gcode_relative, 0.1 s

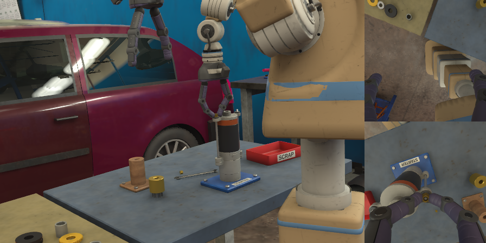R 331 -169 231, 0 0 -100, 70 72 0, 7, tips 0 -12 146, 0 12 146. L 301 240 426, 0 0 -100, 0 -100 0, 126, tips 0 75 146, 0 -74 147. Base. Camera -158 1050 470, 43 -88 -19, -90 -43 -7

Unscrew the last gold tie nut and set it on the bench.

T1 G91 G1 X-0.1 Y0.4 Z-0.2 A0.0 B0.0 C5.3 S0.0
T1 M100 (thumb) 0.0 1.2 -0.3
